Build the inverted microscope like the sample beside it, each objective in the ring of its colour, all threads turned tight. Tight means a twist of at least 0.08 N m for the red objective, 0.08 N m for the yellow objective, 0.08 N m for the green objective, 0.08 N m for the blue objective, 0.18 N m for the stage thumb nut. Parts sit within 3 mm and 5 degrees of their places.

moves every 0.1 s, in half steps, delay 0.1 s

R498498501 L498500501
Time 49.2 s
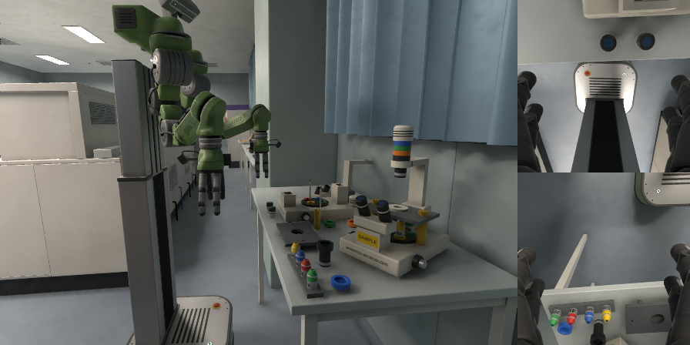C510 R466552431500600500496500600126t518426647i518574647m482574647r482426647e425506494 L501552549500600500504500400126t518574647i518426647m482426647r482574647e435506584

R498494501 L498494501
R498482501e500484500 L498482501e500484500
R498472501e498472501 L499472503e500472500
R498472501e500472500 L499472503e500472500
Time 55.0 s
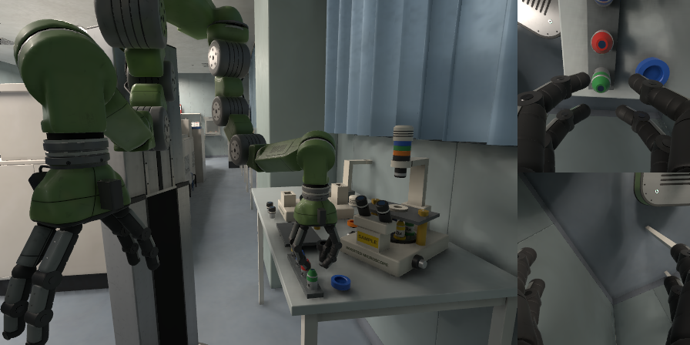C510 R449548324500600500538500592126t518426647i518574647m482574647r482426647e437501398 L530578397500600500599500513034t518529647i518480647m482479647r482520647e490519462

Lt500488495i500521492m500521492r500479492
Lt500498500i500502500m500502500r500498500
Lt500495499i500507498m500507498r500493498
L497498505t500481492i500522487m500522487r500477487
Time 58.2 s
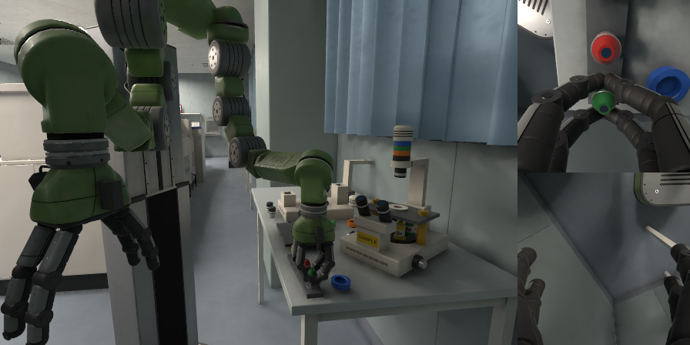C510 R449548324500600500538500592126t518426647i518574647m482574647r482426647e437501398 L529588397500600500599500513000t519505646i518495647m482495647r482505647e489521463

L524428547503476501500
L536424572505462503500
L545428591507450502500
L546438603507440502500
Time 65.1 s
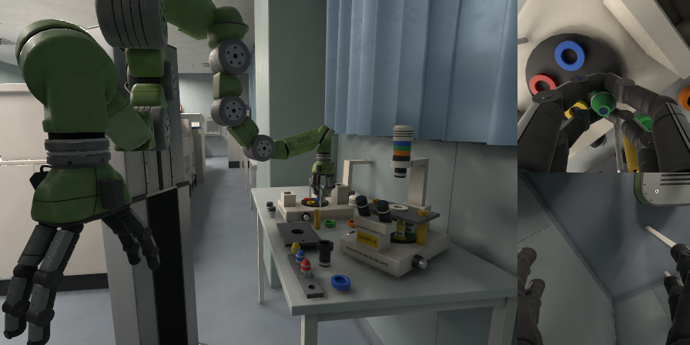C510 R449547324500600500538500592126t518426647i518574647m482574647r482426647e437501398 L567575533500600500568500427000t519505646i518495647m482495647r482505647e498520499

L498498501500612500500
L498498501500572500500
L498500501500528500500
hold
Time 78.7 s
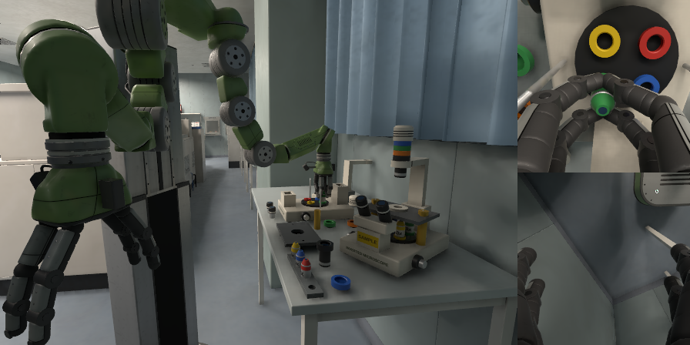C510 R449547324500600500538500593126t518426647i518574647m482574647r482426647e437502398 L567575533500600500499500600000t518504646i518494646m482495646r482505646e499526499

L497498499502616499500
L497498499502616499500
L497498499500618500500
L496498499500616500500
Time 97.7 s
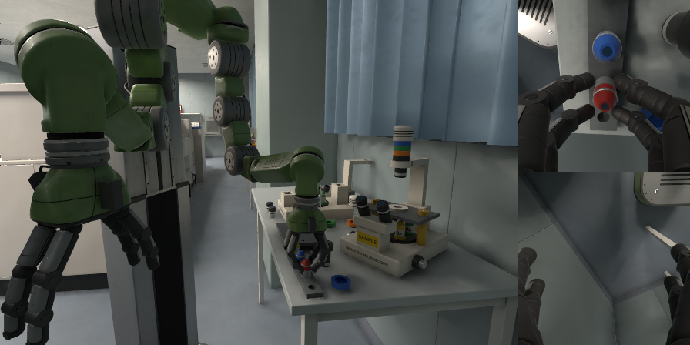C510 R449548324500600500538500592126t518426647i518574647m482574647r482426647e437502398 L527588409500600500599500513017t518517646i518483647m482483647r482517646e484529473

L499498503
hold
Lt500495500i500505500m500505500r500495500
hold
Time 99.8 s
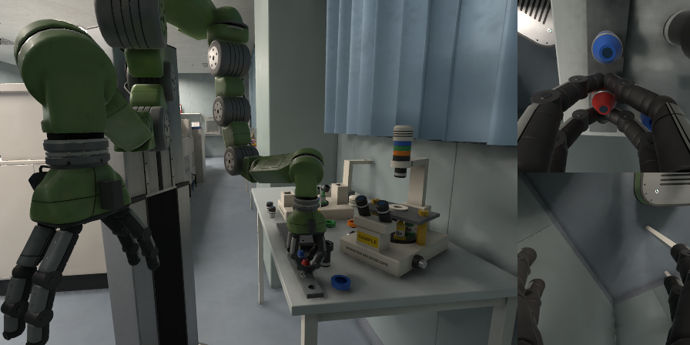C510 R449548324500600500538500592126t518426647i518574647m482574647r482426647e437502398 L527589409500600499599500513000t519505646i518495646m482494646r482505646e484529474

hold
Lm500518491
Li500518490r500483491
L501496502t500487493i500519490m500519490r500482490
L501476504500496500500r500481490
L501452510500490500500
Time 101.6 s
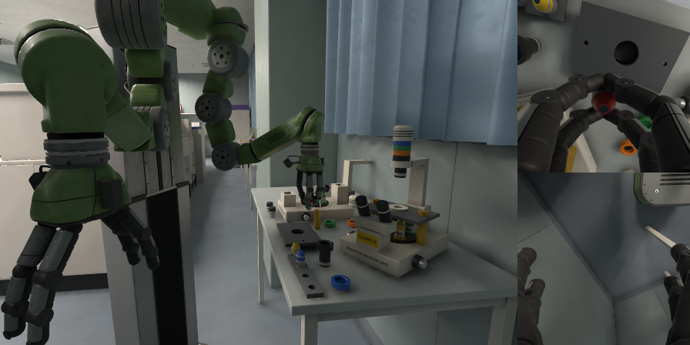C510 R449547324500600500538500592126t518426647i518574647m482574647r482426647e437502398 L539561464500600497468503595000t519505646i518495646m482495646r482505646e472527488

L514496613503382503500
L516494613503382501500
L517494615503382501500
L518496618503382501500
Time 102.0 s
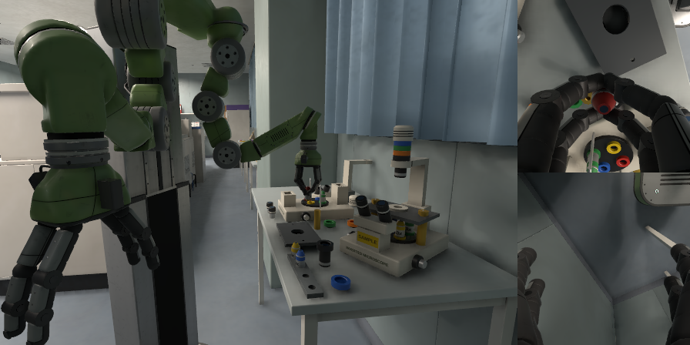C510 R449547324500600500538500592126t518426647i518574647m482574647r482426647e437502398 L543559490500600498404501529000t519505646i518495646m482495646r482505646e471525487

L520498624503384501500
L522502630503384501500
L523510634503390501500
L523518634504402501500
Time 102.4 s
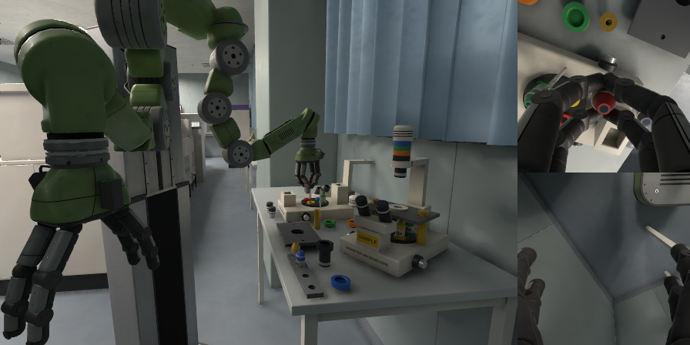C510 R449547324500600500538500592126t518426647i518574647m482574647r482426647e437502398 L547560516500600498414499448000t519505646i518495646m482495646r482505646e480525489

L522530630504416501500
L520540618503432501500
L512542582502458499500
L507538546504480499500
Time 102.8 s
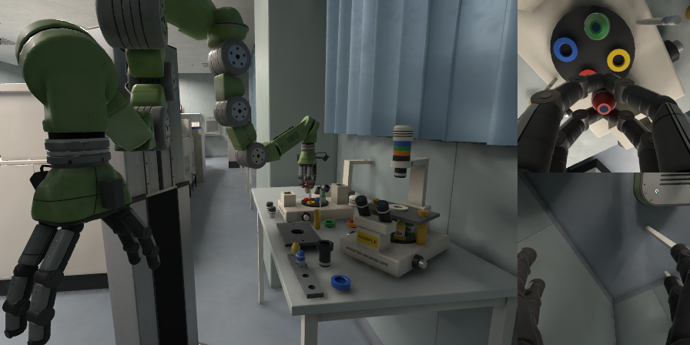C510 R449547324500600500538500592126t518426647i518574647m482574647r482426647e437502398 L552567541500600498455498411000t519505646i518495646m482495646r482505646e491527499

L499524517
hold
L497498499t499486493i500521489m500521489r500480489
Lt499488494i500517491m500517491r500483491
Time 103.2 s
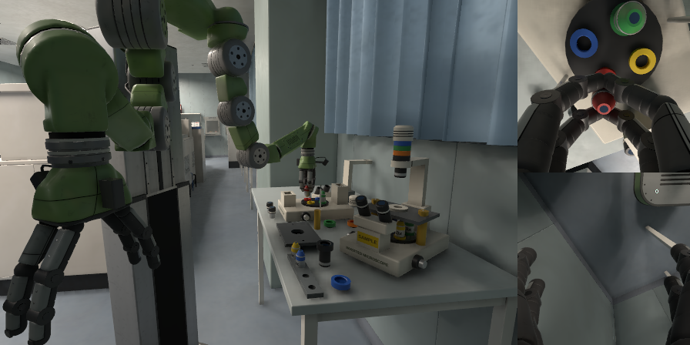C510 R449547324500600500538500592126t518426647i518574647m482574647r482426647e437502398 L552571545500600500459500409000t519505646i518495646m482495646r482505646e493528501

hold
Lt500488494
L498504501
L497512499499500496500
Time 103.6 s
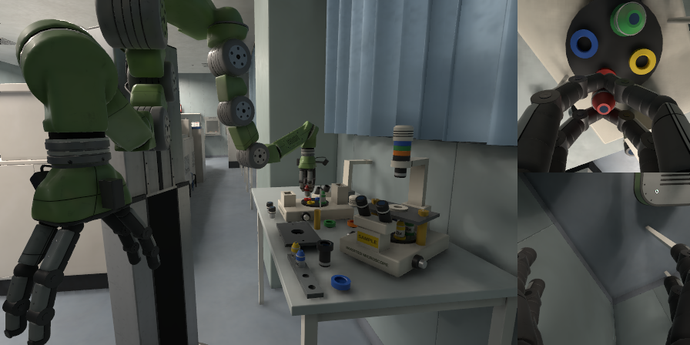C510 R449547324500600500538500592126t518426647i518574647m482574647r482426647e437502398 L552571545500600500459500409000t518505646i518494646m482495646r482505646e492528500

L497516499
L497512499
L497508499
L498506501501500502500
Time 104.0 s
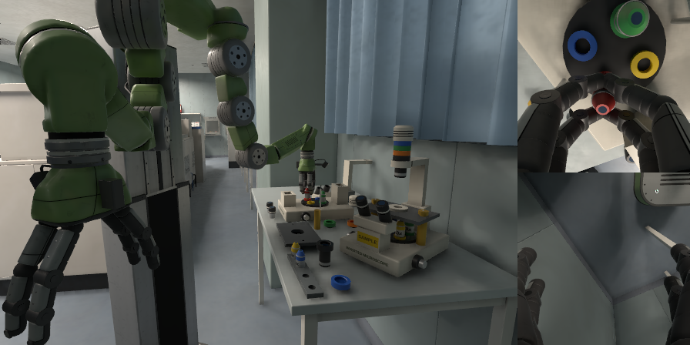C510 R449547324500600500538500592126t518426647i518574647m482574647r482426647e437502398 L552574545502600499459500409000t519505646i518494646m482495646r482505646e491528500

L498504501501500504500
L498502501t500486493i500520489m500520489r500481490
Lt500485492i500522488m500522488r500479488
Lt500483491i500524486m500524486r500477487
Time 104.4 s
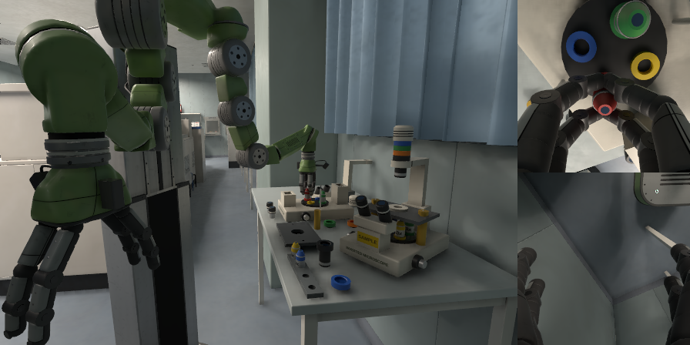C510 R449547324500600500538500592126t518426647i518574647m482574647r482426647e437502398 L553575545500600500459500409000t519505646i518495646m482495646r482505646e492528500

hold
L496500501500526500500
L496500501500572500500
L496500501500606500500t499484491
L496500501500618500500
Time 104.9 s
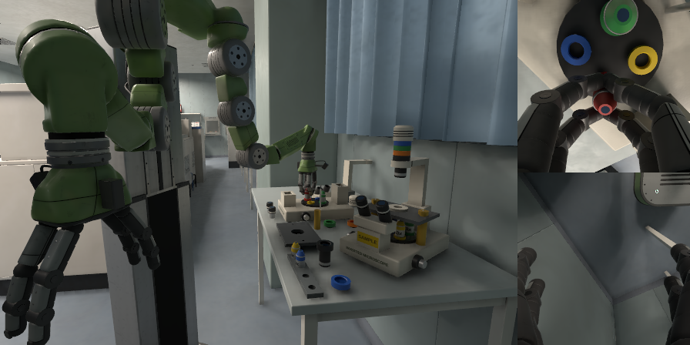C510 R449547324500600500538500592126t518426647i518574647m482574647r482426647e437502398 L553575545500600500439500421000t519505646i518494646m482495646r482505646e492528500

L497500503502620499500
L497500503500620500500
L497500503500622500500
L497498503500622500500
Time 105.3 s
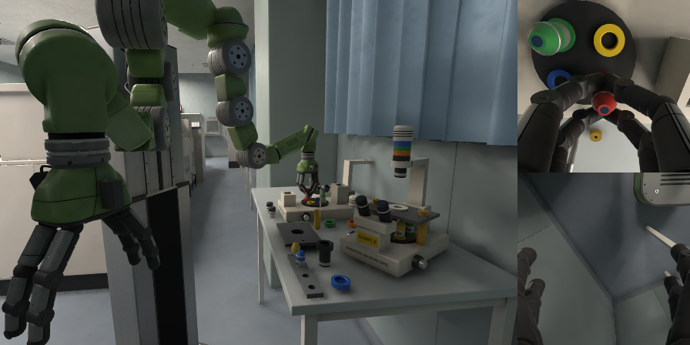C510 R449547324500600500538500592126t518426647i518574647m482574647r482426647e437502398 L553575545500600500401500483000t519504646i518494646m482495646r482505646e492528500

L497498503502620499500
L499500503502620499500
L499500503500620500500
L499498503500620500500
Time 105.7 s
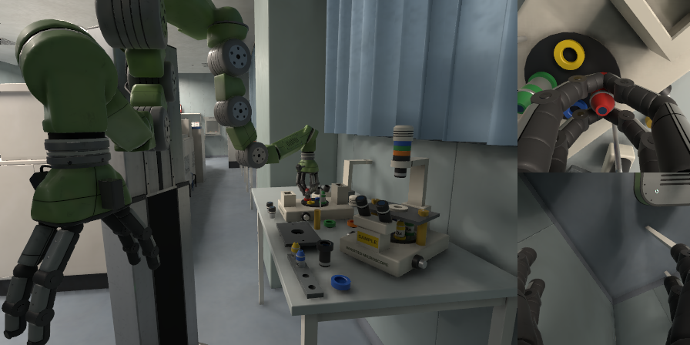C510 R449547324500600500538500592126t518426647i518574647m482574647r482426647e437502398 L552575545500600500431500572000t519504646i518494646m482495646r482505646e492527500

L499498503500620500500
L498498501500620500500
L498498501500622500500
L498500501500620500500
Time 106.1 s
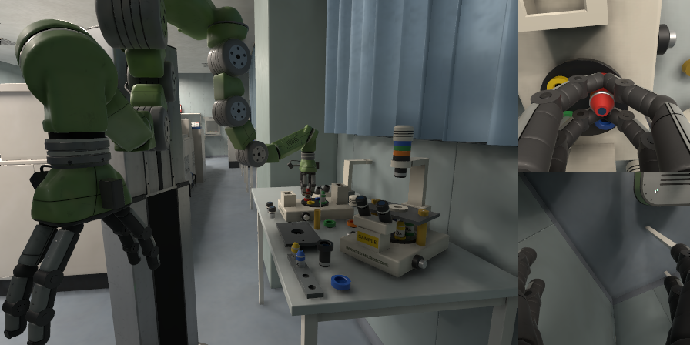C510 R449547324500600500538500592126t518426647i518574647m482574647r482426647e437502398 L553575545500600500511500599000t518504646i518494646m482495646r482505646e492526500

L497498499502620499500
L496498499502620499500
L496498501500620500500
L496500501498620501500
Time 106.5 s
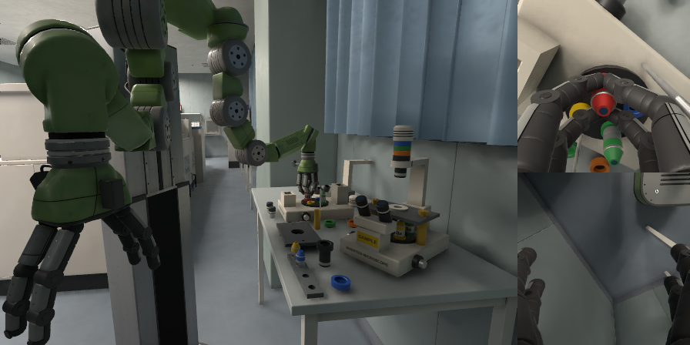C510 R449547324500600500538500592126t518426647i518574647m482574647r482426647e437502398 L553575545500600501583500556000t518504646i518495646m482495646r482505646e491525499

L496498501500620500500
L496498501500620500500
L496498501500620500500e500498500
L497498503499620498500
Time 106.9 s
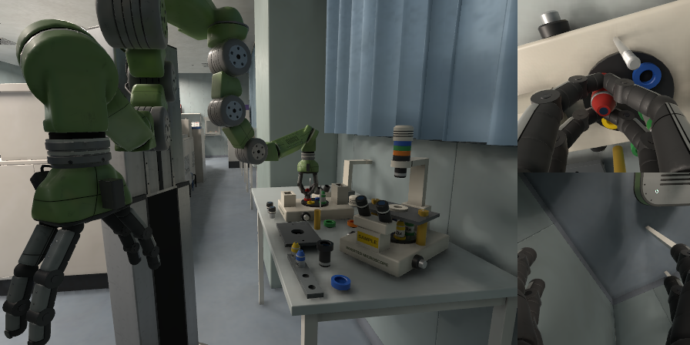C510 R449547324500600500538500592126t518426647i518574647m482574647r482426647e437502398 L553575545500600500598500483000t518505646i518495646m482495646r482505646e491523499

L497498503499620498500
L496498501500620500500
L496498501500594500500
L498500501500548500500
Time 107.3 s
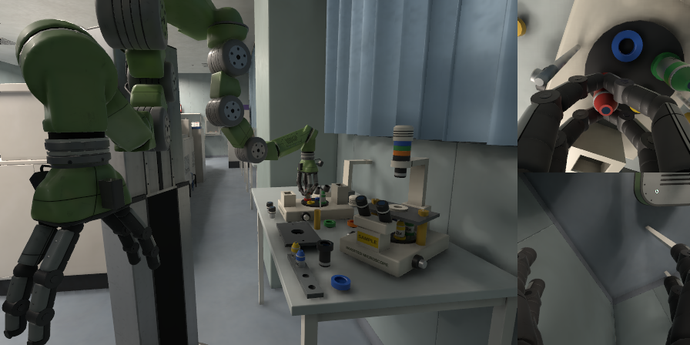C510 R449547324500600500538500593126t518426647i518574647m482574647r482426647e437502398 L552575545500600500541500409000t519505646i518495646m482495646r482505646e491522499

hold
L497498499
Lt500489494i500517491m500517491r500483491
L497494499t500491495i500515492m500515492r500486492
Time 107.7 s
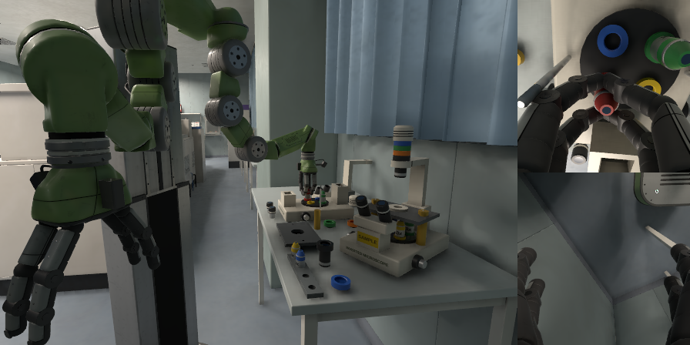C510 R449547324500600500538500593126t518426647i518574647m482574647r482426647e437502398 L552575545500600500520500402000t519504646i518494646m482495646r482505646e491522499

L499484496t500498498i500506496m500505497r500495497
L500474494500474500500t499506500i500495500m500495500r500505500
L498470494500426500500t499509500i500491500m500491500r500508500
L498474494500392500500
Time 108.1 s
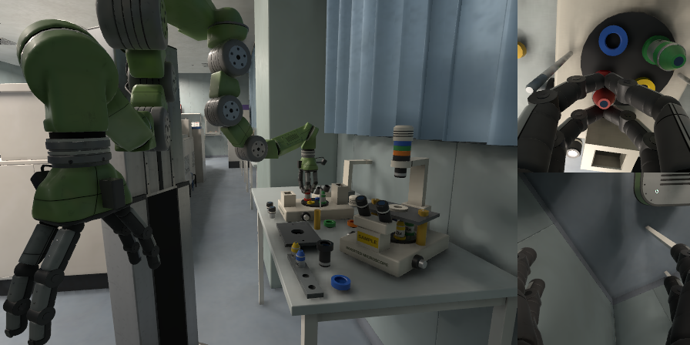C510 R449547324500600500538500592126t518426647i518574647m482574647r482426647e437502398 L553572544500600500534500406000t519508646i518492646m482492646r482508646e491521499

L499482496500380500500r500505501
L500490500500378500500
L498496501500378500500
L498500501500378500500
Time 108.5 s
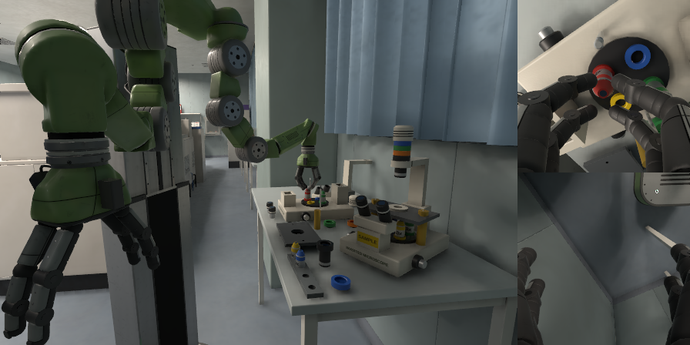C510 R449547324500600500538500592126t518426647i518574647m482574647r482426647e437502398 L552569544500600500594500465013t518515646i518486646m482486646r482514647e492522500

L498500501500378500500
L498498501500378500500
L499498498500378500500
L499500498500378500500
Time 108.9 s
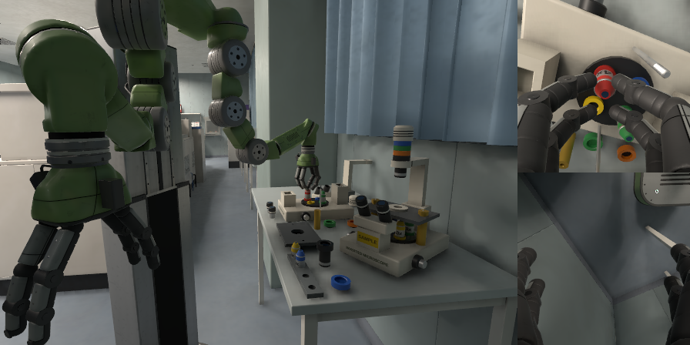C510 R449547324500600500538500592126t518426647i518574647m482574647r482426647e437502398 L552569544500600500586500551013t518515646i518485646m482486646r482514647e492524500

L498500501500380500500
L498500501500378500500
L498498501500378500500
L497498499500378500500
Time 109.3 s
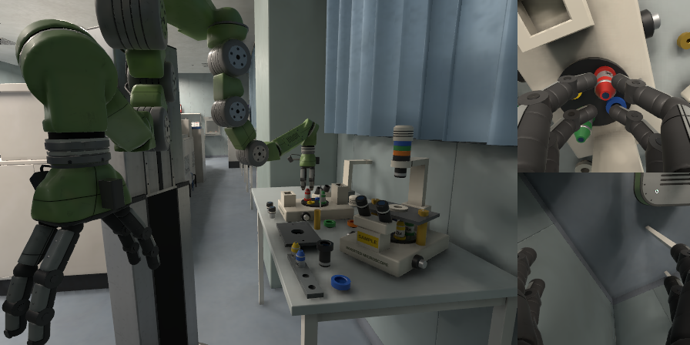C510 R449547324500600500538500592126t518426647i518574647m482574647r482426647e437502398 L552569544500600500515500599013t518515646i518485646m482486646r482514647e492526500

L498498501500378500500
L500500500500378500500
L500500500500378500500
L497498499499378498500
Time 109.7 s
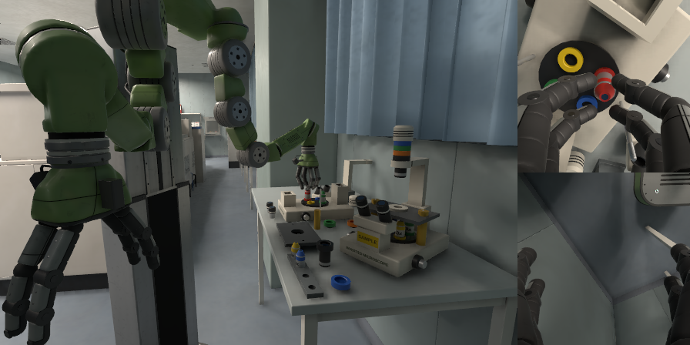C510 R449547324500600500538500592126t518426647i518574647m482574647r482426647e437502398 L553569544500600500433500574013t518515646i518485646m482486646r482514647e493527500

L497498499499378498500
L498498501500378500500
L498500501498378501500
L500498500500378500500
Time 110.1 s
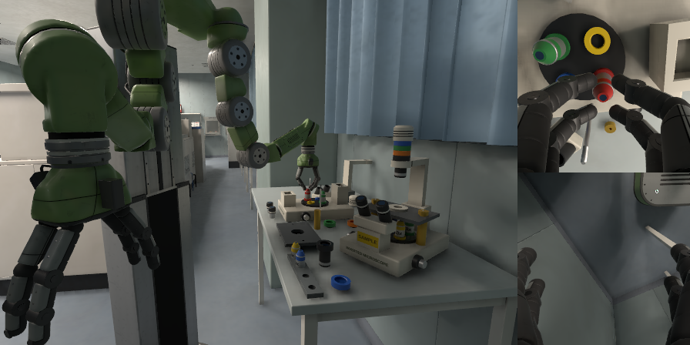C510 R449547324500600500538500592126t518426647i518574647m482574647r482426647e437502398 L552569544500600500400500495013t518515646i518485646m482486646r482514647e493528500

L497500499500380500500
L497500499500406500500
L498498501500452500500
hold
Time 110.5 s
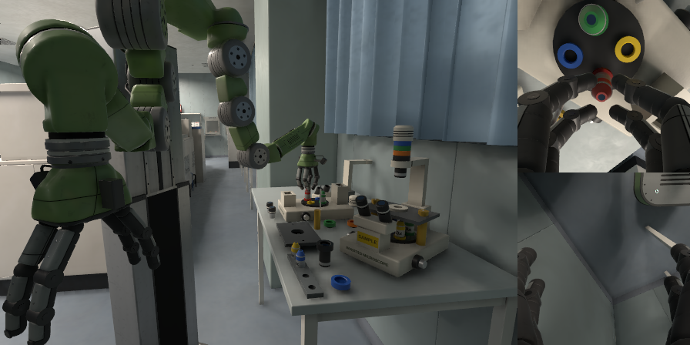C510 R449547324500600500538500592126t518426647i518574647m482574647r482426647e437502398 L552569544500600500430500429013t518515646i518485646m482486646r482514647e493528500

hold
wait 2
L497500499
L497500497
hold
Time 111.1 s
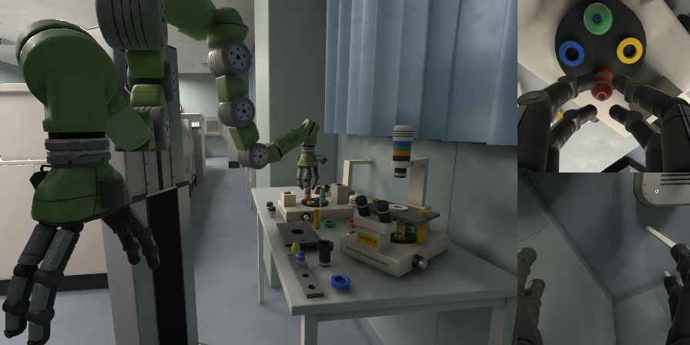C510 R449547324500600500538500592126t518426647i518574647m482574647r482426647e437502398 L552569544500600500431500427013t518515646i518485646m482486646r482514647e493528501

hold
hold
L498510501t500496500i500504500m500504500r500495500
L498520501
L499526503t500496500i500504500m500504500r500495499
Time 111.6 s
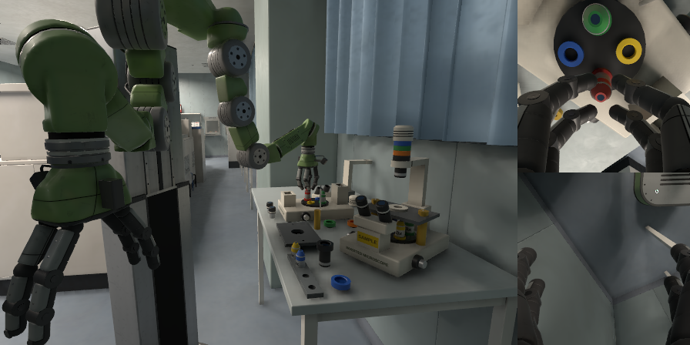C510 R449547324500600500538500592126t518426647i518574647m482574647r482426647e437502398 L552569544500600500431500427013t518515646i518485646m482486646r482514647e493528500

L498526507t500496500i500504500m500504500r500494499
L498518507499510498500t500496500i500504500m500504500r500495500
L497508505499528498500t500496500i500504500m500504500
L497502503502564499500t500496500i500505500m500504500r500497500
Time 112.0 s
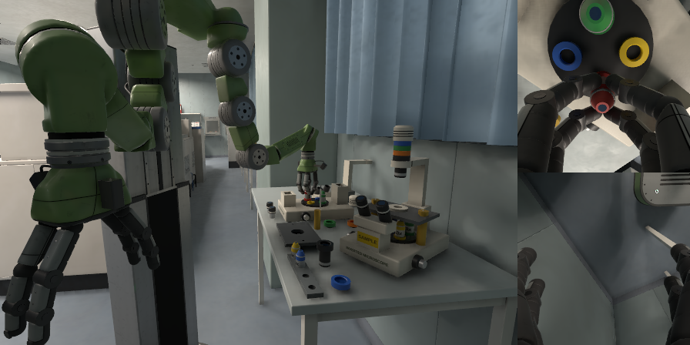C510 R449547324500600500538500592126t518426647i518574647m482574647r482426647e437502398 L552575544500600500431499428003t518509646i518490646m482491646r482507646e492529500

L499502503500598500500t500498499i500505498m500504498r500495498
L498502501500616500500t500492496i500514493m500514493r500485493
L498500501500620500500t500485493i500523488m500523488r500476487
L498498501500620500500t500484491i500524486m500525486r500474485
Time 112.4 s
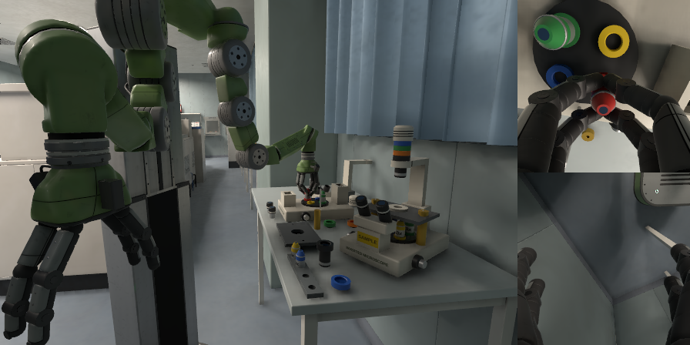C510 R449547324500600500538500592126t518426647i518574647m482574647r482426647e437502398 L552575545500600500404500473000t518506646i518493647m482493646r482506647e492528500

L498498501500620500500t500485492
L498498501502620499500i500524487
L498498501502620499500
L498498501500620500500
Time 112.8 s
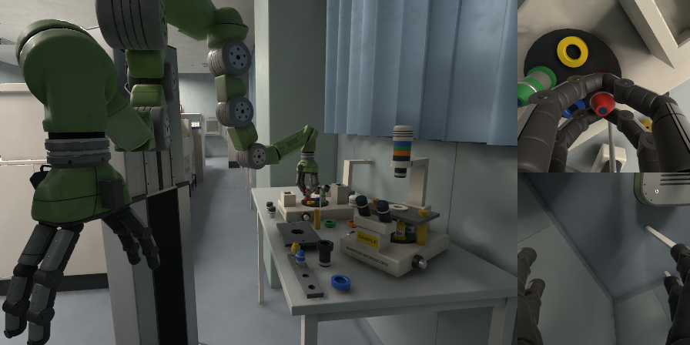C510 R449547324500600500538500592126t518426647i518574647m482574647r482426647e437502398 L552575545500600500424500565000t519504645i518494646m482495646r482505646e492528500

L498498501500620500500
L497498499500620500500
L497498499500618500500
L497498499500620500500
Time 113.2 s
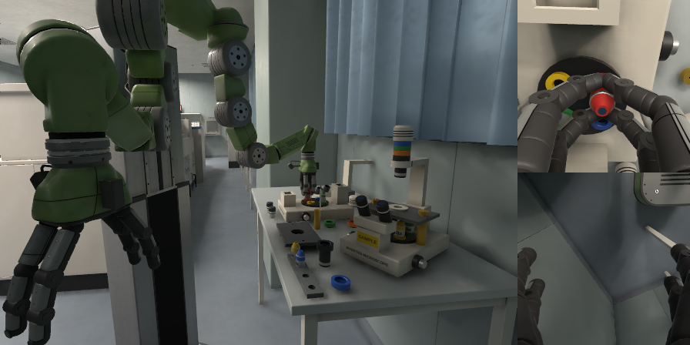C510 R449547324500600500538500592126t518426647i518574647m482574647r482426647e437502398 L552575545500600500490500599000t519504645i518494646m482495646r482505646e492527500

L497498499500620500500
L496498499500620500500
L495498497500620500500
L496498501500620500500
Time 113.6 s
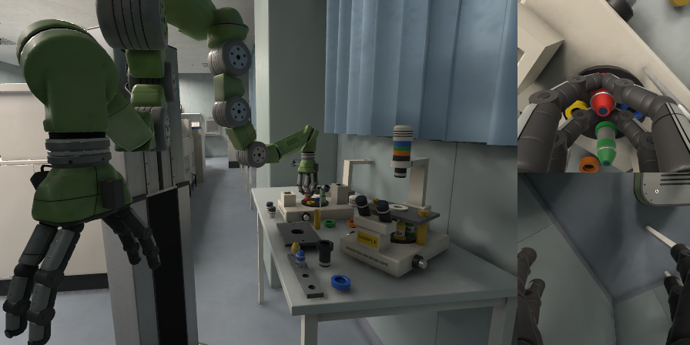C510 R449547324500600500538500592126t518426647i518574647m482574647r482426647e437502398 L552575544500600500577500564000t519504645i518494646m482495646r482505646e492526500

L496498501500620500500
L496498501499620498500
L498498501499620498500
L496498499500620500500
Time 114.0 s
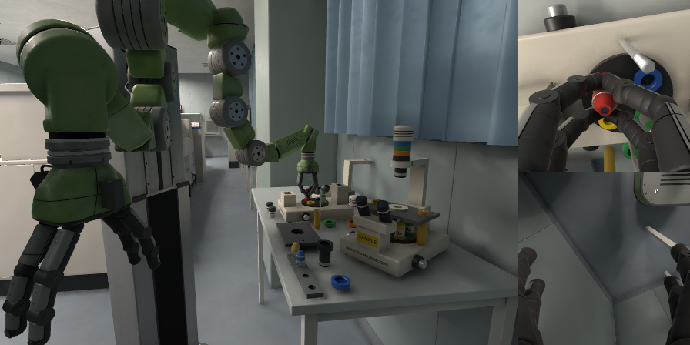C510 R449547324500600500538500592126t518426647i518574647m482574647r482426647e437502398 L552575544500600500600500493000t519504645i518494646m482495646r482505646e491525499

L496498499500620500500
L498500501500620500500
L497500499500610500500
L497498497499570498500
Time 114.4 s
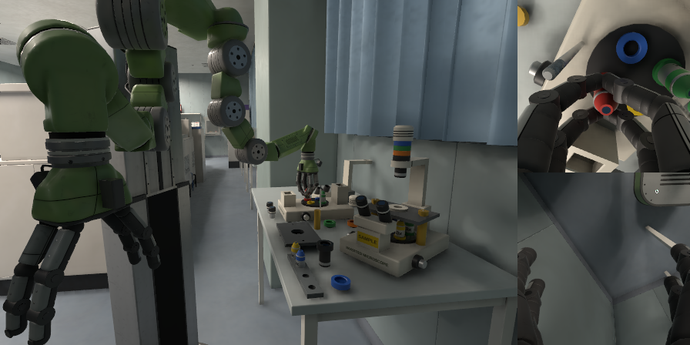C510 R449547324500600500538500593126t518426647i518574647m482574647r482426647e437502398 L552575545500600500550500413000t519504645i518494646m482495646r482505646e491523499

L497498497499528498500
hold
hold
L497488497m500523487r500476486
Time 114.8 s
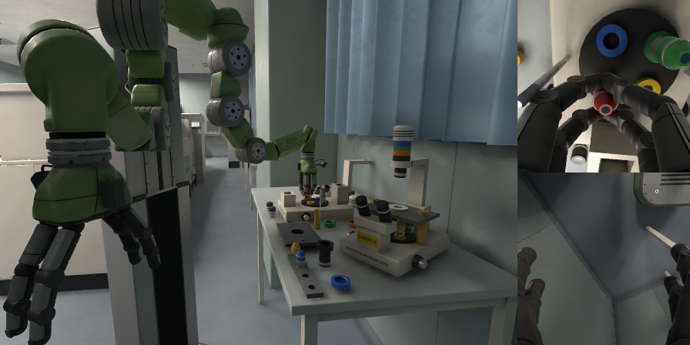C510 R449547324500600500538500592126t518426647i518574647m482574647r482426647e437502398 L552575545500600500520500402000t519504645i518494646m482495646r482505646e491523499

L498478494500490500500t499492495i500517491m500516491r500483490
L497470492500450500500t499502499i500503497m500502497r500498497
L497470492500406500500t499509501i500493500m500492500r500508500
L496478495500382500500t500509501i500492501m500492501r500509501
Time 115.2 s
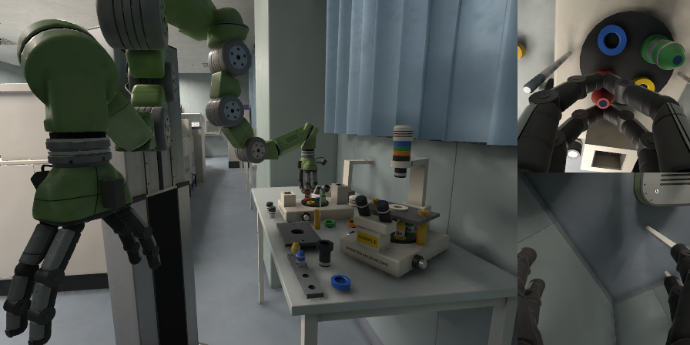C510 R449547324500600500538500592126t518426647i518574647m482574647r482426647e437502398 L552572544500600500534500406000t519506645i518494646m482494646r482505646e491522499

L497488499500378500500i500493501
L501494502500378500500i500496501
L500498500498378501500
L500498500500378500500m500499500r500501500
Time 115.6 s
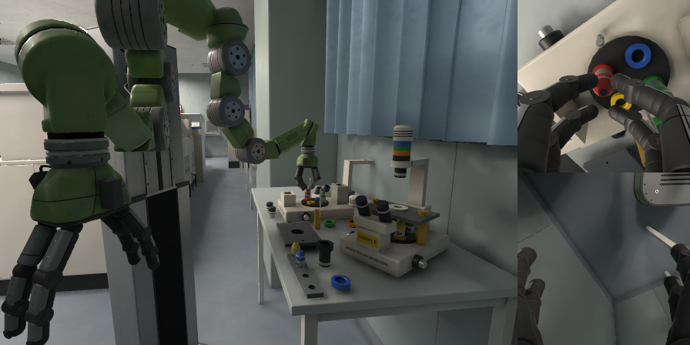C510 R449547324500600500538500592126t518426647i518574647m482574647r482426647e437502398 L552569543500600500594500465012t518514646i518486646m482487646r482514647e491523499

L500498500500378500500
L498498501500380500500
L498498501500378500500
L497500499500378500500
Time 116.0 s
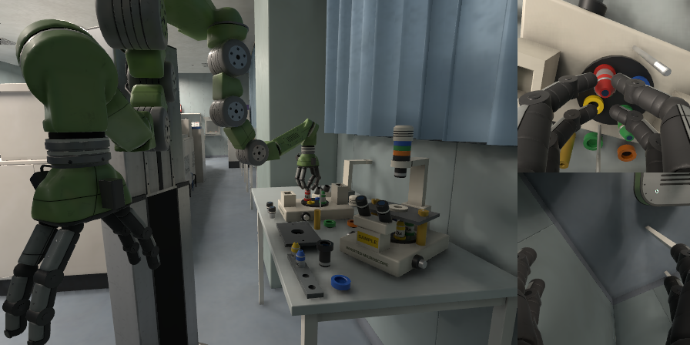C510 R449547324500600500538500592126t518426647i518574647m482574647r482426647e437502398 L553569544500600500591500541013t518514646i518486647m482486646r482514647e492525500

L497500499500378500500
L497500499500378500500
L500498500500378500500
L500498500500378500500
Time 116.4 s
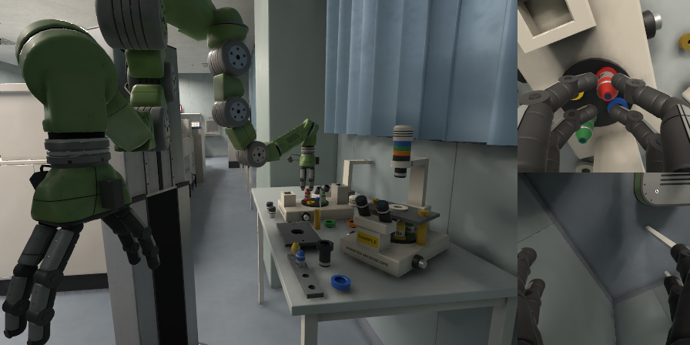C510 R449547324500600500538500592126t518426647i518574647m482574647r482426647e437502398 L552569543500600500526500596013t518514646i518486647m482486646r482514647e492526500

L498498501500378500500
L498500501500378500500
L498500501499378498500
L498498501499378498500
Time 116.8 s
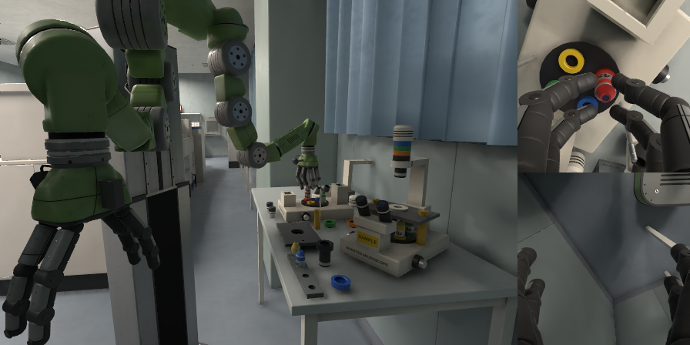C510 R449547324500600500538500592126t518426647i518574647m482574647r482426647e437502398 L552569544500600500433499574013t518514646i518486647m482486646r482514647e492527500

L497498499498378501500
L497498499500378500500
L499500498500378500500
L498500501500378500500
